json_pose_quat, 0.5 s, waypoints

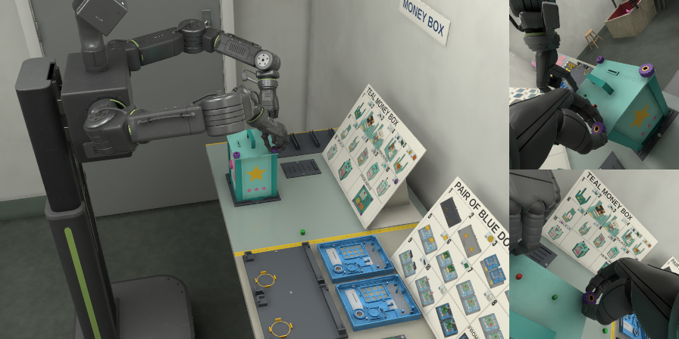R 532 -73 188, 0 0 -100, 99 -12 0, 14, tips 11 25 104, 20 52 105, 5 51 105, -9 35 47, -18 35 43. L 530 66 188, 0 0 -100, 22 98 0, 14, tips 13 -25 104, 20 -52 105, 6 -53 105, -8 -35 47, -18 -35 43. Base. Camera 198 -1426 1092, 16 80 -58, 98 -21 -2
{"right": {"position": [0.532, -0.073, 0.188], "rotation": [0.001, 0.749, 0.663, 0.002], "gripper": 0.014, "thumb": [0.011, 0.025, 0.104], "index": [0.020, 0.052, 0.105], "middle": [0.005, 0.051, 0.105], "ring": [-0.009, 0.035, 0.047], "little": [-0.018, 0.035, 0.043]}, "left": {"position": [0.530, 0.066, 0.188], "rotation": [0.001, 0.111, 0.994, -0.001], "gripper": 0.014, "thumb": [0.013, -0.025, 0.104], "index": [0.020, -0.052, 0.105], "middle": [0.006, -0.053, 0.105], "ring": [-0.008, -0.035, 0.047], "little": [-0.018, -0.035, 0.043]}, "base": [0.000, 0.000, 0.000]}

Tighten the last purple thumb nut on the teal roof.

{"right": {"position": [0.533, -0.073, 0.200], "rotation": [0.001, 0.555, 0.832, -0.003], "gripper": 0.022, "thumb": [0.012, 0.020, 0.105], "index": [0.020, 0.057, 0.105], "middle": [0.005, 0.057, 0.105], "ring": [-0.008, 0.034, 0.049], "little": [-0.018, 0.033, 0.044]}, "left": {"position": [0.531, 0.066, 0.200], "rotation": [0.002, -0.141, 0.990, 0.003], "gripper": 0.023, "thumb": [0.013, -0.020, 0.105], "index": [0.020, -0.058, 0.105], "middle": [0.006, -0.058, 0.105], "ring": [-0.008, -0.035, 0.048], "little": [-0.018, -0.034, 0.044]}}
